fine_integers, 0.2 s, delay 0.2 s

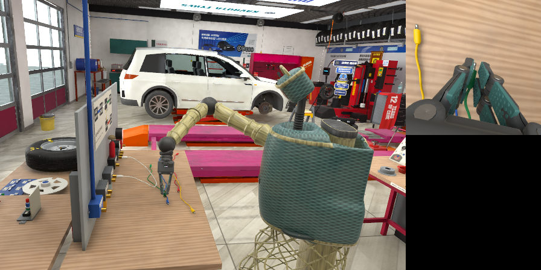R 658 91 80, -9 46 -88, 98 21 1, 12. Base. Camera 355 1367 725, 10 -96 -26, -99 -12 6
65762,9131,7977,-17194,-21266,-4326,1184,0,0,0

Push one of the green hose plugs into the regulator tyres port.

70214,1542,12259,-20198,-18969,-5065,32,0,0,3
